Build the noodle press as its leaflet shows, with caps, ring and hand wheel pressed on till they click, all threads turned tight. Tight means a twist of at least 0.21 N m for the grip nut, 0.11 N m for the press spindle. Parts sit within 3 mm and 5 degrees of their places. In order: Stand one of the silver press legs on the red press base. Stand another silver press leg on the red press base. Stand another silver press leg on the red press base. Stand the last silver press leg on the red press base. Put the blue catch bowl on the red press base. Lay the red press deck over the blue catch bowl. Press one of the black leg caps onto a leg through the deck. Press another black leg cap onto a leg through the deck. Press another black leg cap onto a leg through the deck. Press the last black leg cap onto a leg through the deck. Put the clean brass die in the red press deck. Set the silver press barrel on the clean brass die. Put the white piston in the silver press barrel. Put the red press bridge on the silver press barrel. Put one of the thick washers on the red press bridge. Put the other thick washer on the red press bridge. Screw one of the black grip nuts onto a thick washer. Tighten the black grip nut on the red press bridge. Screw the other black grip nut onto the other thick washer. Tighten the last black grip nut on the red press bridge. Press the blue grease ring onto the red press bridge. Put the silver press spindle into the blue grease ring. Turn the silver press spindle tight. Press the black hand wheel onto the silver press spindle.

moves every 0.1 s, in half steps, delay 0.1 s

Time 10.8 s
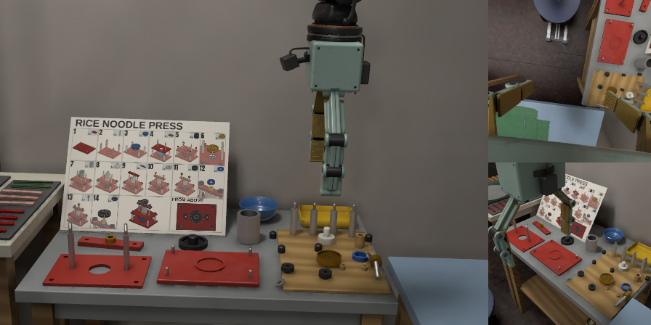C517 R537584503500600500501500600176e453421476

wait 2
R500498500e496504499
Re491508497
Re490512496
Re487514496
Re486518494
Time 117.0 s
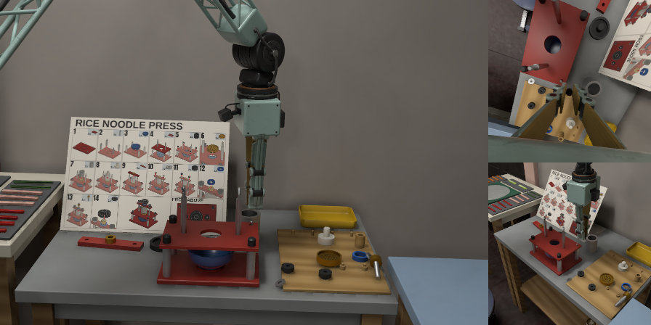C517 R507622577500600502478498597016e440459517

R490500470496494501500
R494502486
hold
hold
hold
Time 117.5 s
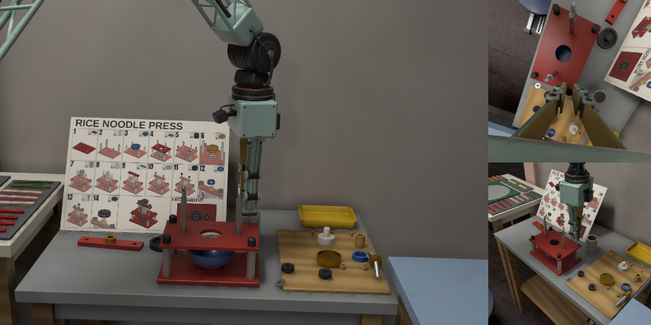C517 R505622573500600500475500597016e439458516

hold
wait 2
R503514500500498500500
R503528500
R503532500
R500524500
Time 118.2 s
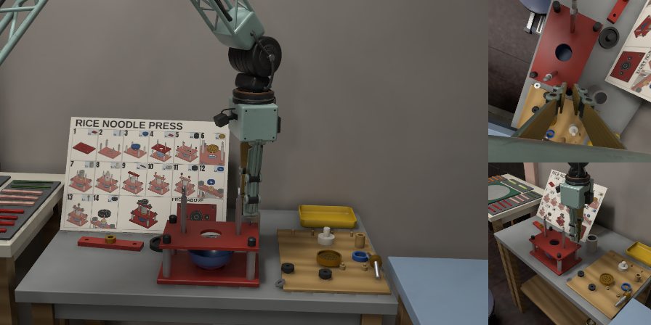C517 R506626573499600500474500597016e442461518

R500518500
R500512500
R500506500
hold
hold
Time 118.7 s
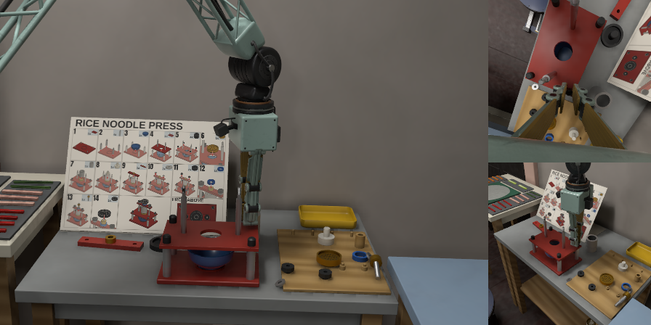C517 R506630573500600500474500597016e442462518

hold
R500510500
R500516500
R500520500
R500522500
hold
R500520500
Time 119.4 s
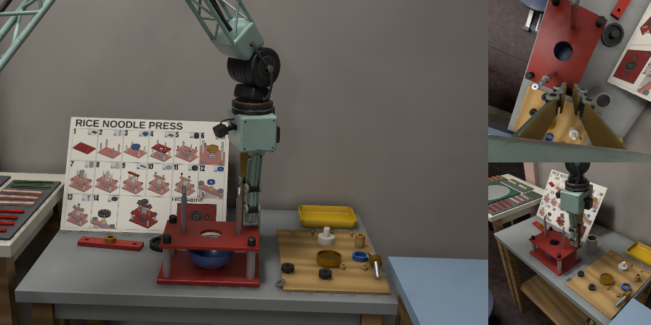C517 R506630573500600500474500597016e443462519

R500512500
R500504500
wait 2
R500502500
R500500500499500501513
hold
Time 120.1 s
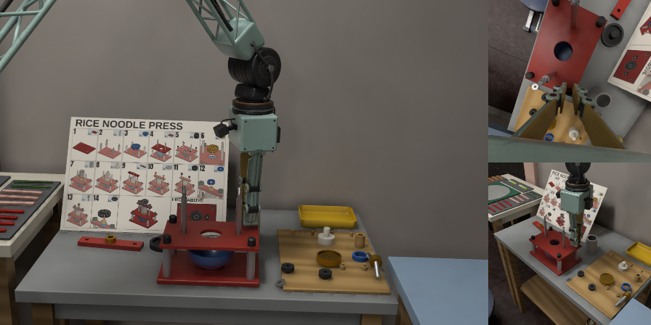C517 R506630573500600500474500597016e443462519

hold
hold
hold
hold
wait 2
R500486500500500500540
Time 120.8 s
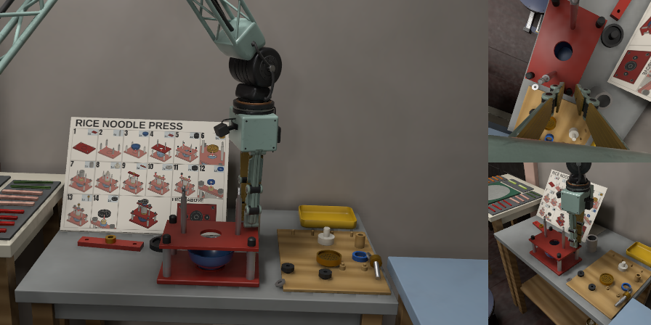C517 R506630573499600500474500597029e443462519

R501470501500502500540
R514464500501504499540
R533472498500508500540
R557490497499516501530
R578508498500520500500
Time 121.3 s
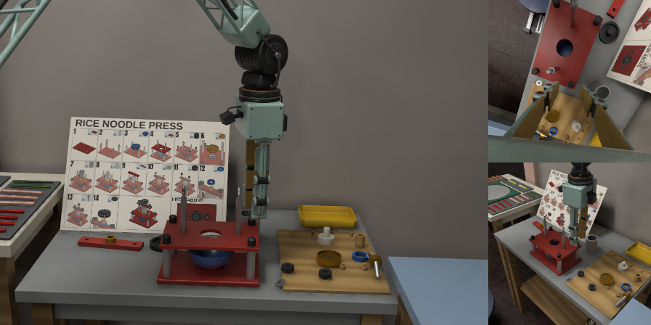C517 R513623573500600500481500598071e444461516

R590522496500524500500
R592528495500524500500
R593532496500524497500
R590532496501524496500
R585536496501522496500
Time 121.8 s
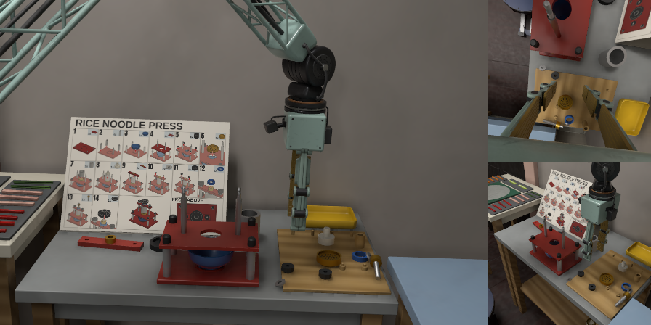C517 R538630572498600499504501600072e461475518

R579542496501520496500
R564544498501516496500
R545542497501512496500
R525534500
R511526500501502496500
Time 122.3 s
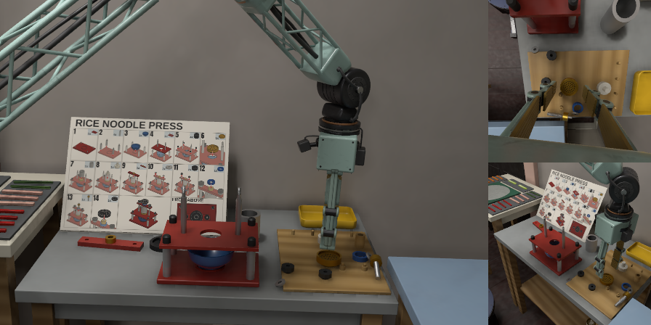C517 R553641571498600500517500599072e473488519

R503512500
R500504500500500497500
R500500500
hold
hold
hold
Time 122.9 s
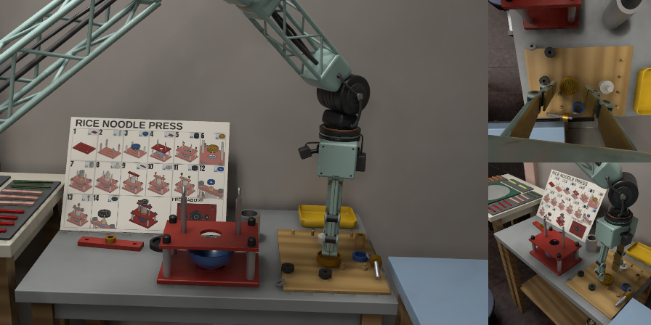C517 R553642571500600500517500598072e473488520

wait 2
R499516499
R497534497
R499538499
R500528500
R500514500
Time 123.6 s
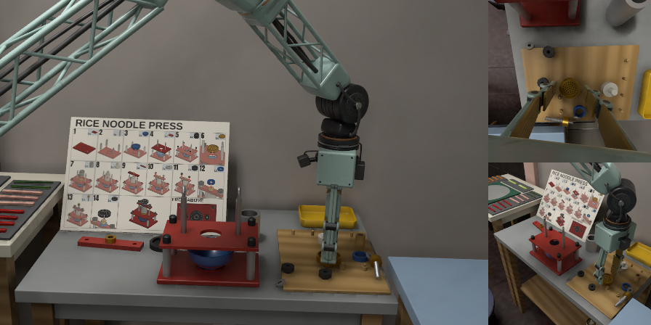C517 R553648570500600500517500598072e475491521

hold
hold
R500500500500502500474
hold
R500500500500500500500
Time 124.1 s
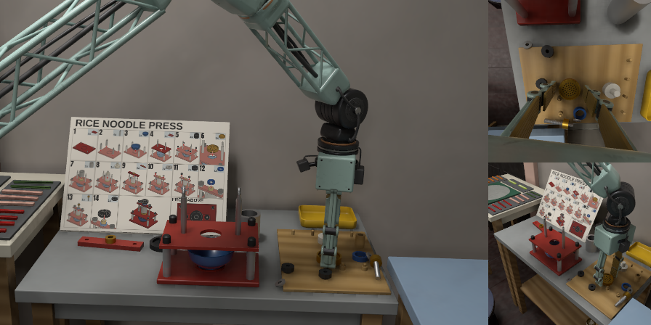C517 R553650570500600500518500598068e475492521

hold
hold
hold
hold
hold
R500482500
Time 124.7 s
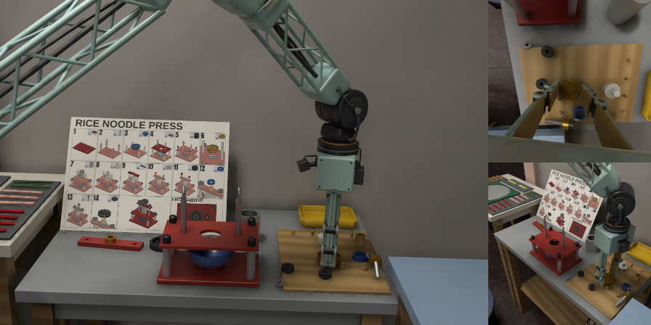C517 R553650570500600500518500598056e475492521

R500462500
R496432499
R490414499
R473404496500498500500
R456408493499496501500
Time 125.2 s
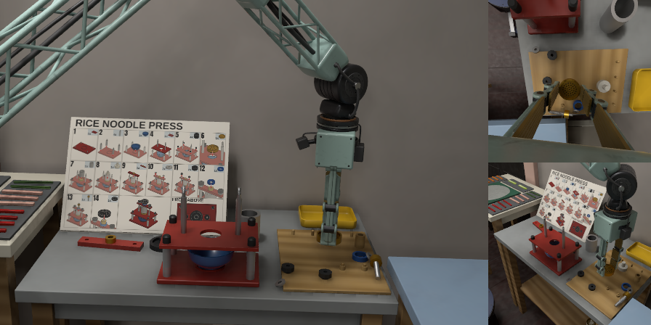C517 R550631570501600501517499598056e467480517

R440418489499496501500
R429426489497494503500
R419436488497494503500
R414444485499494504500
R411448485499494504500
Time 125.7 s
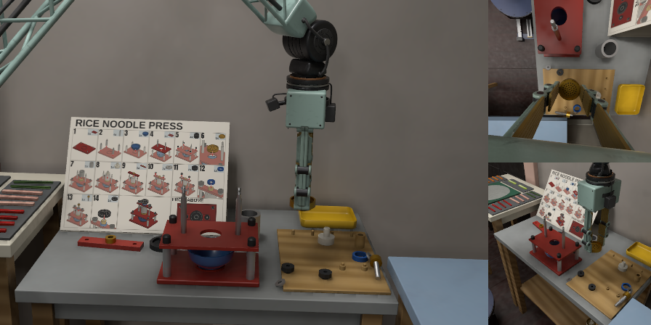C517 R530612567502600501512499599056e448461510

R409448487499492504500
R411448485497492506500
R409448484497494506500
R409450487499494504500
R411452485499492504500
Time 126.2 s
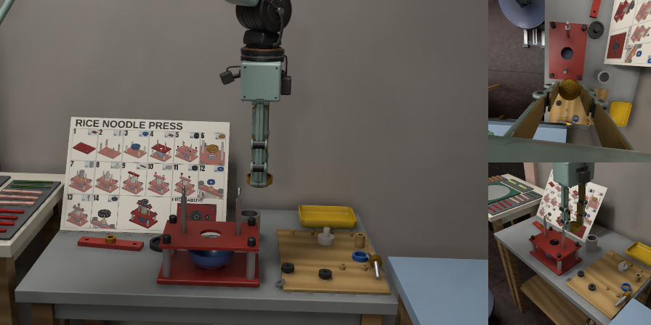C517 R506598563502600501506499600056e428446502

R411466485499492504500
R414488485499494504500
R432526489499496504500
R455562492
R479590499497498506500
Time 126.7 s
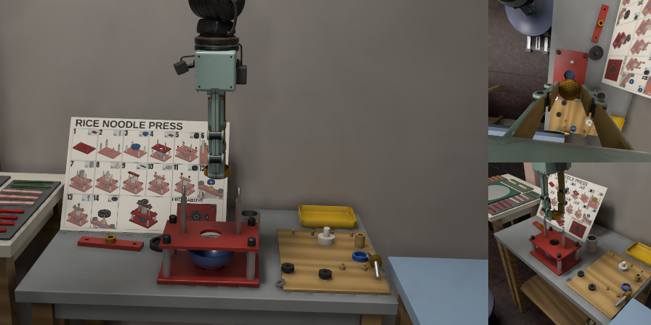C517 R486600560501600500501500600056e417440499

R492596500499498504500
R500586500
R500570497
R500548500
R500530500
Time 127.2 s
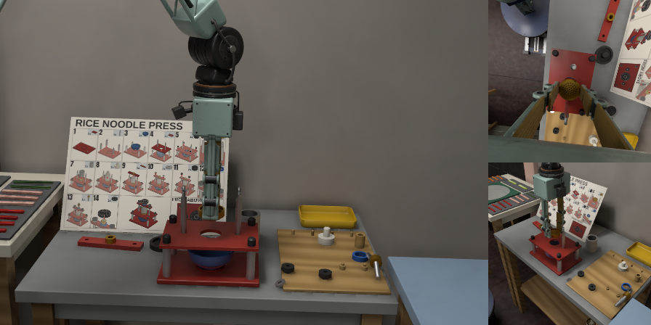C517 R485622560499600500500500600056e427448508

R500512500
hold
hold
hold
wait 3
R499514501
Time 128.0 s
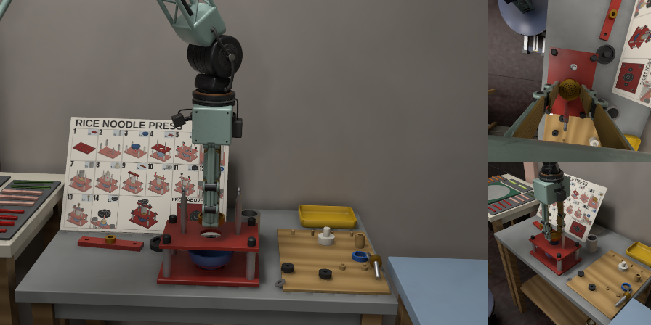C517 R485623560500600500500500600056e428449509

R499526501
R500530500
R499522499
R500518500501500499500
R500510500
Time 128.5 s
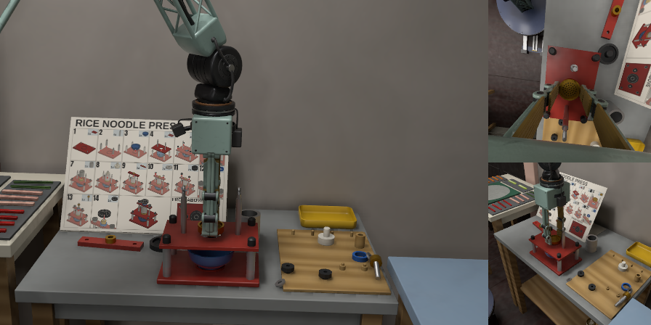C517 R485630560500600500500500600056e431452512

R499504499
hold
R500502500
hold
R500504500500500500514
hold
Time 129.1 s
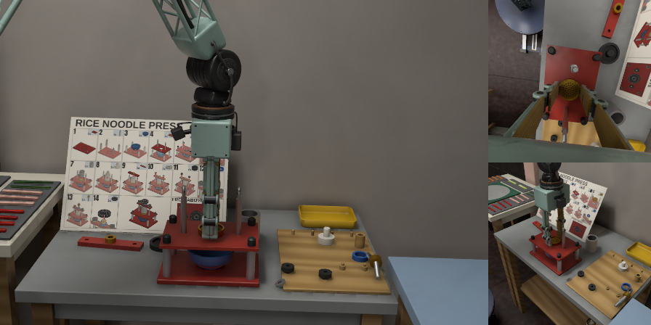C517 R485630560500600500500500600056e431452512

hold
hold
hold
hold
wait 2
R500484500
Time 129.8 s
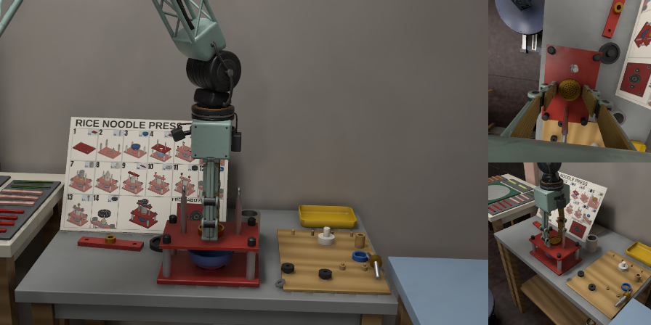C517 R485631560500600500500500600070e432452512

R500464500
R500438500
R503424506
R512420525
R522430546
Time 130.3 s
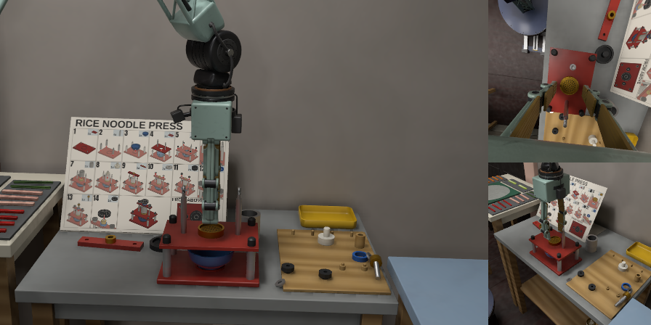C517 R485616561501600501500499600070e424446506

R535456568
R542482580
R545506589
R545518589
R545530589
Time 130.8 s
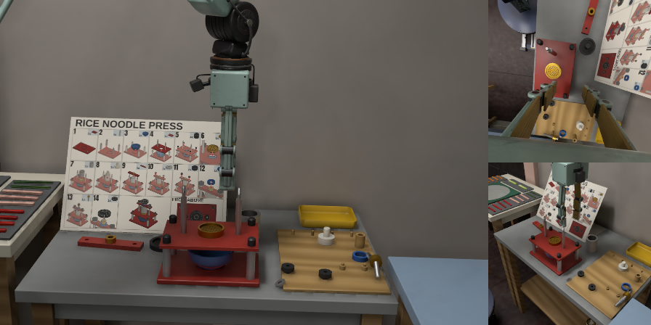C517 R495608581499600499500501600070e430454517

R542540583
R536554572
R530566561
R522570541
R512562523
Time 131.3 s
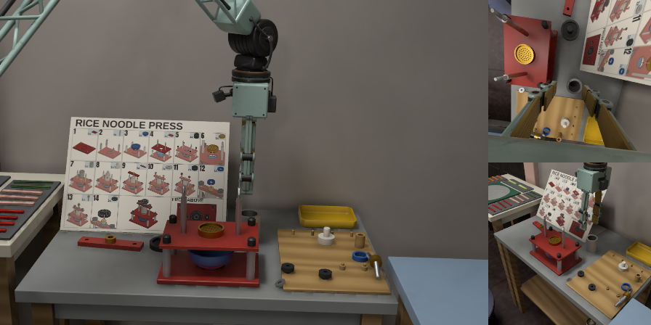C517 R505621600499600498500502600070e441469533

R506548508
R503532503
R500514500
hold
hold
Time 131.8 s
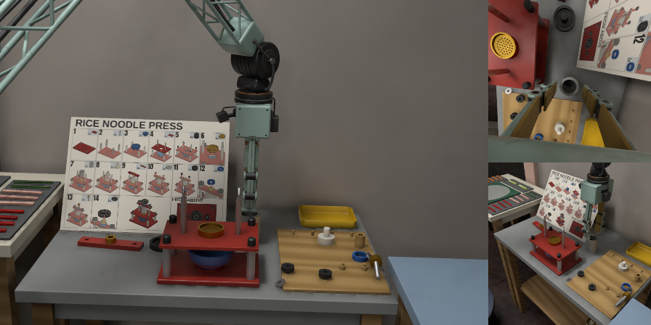C517 R506630602500600500500500600070e443472535

hold
hold
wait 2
R500514500
R501528499
R501540499
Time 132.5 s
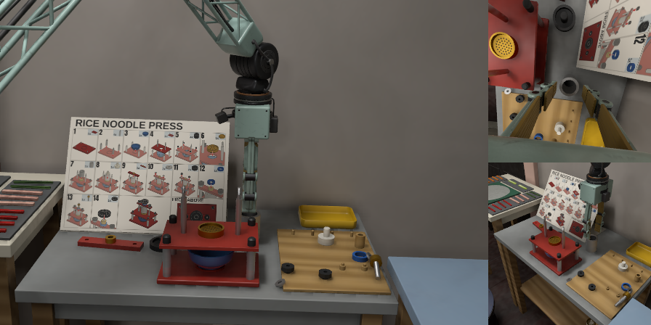C517 R506632602500600500500500600070e444474536

R499540499
R500534500
R500522500
R500510500
hold
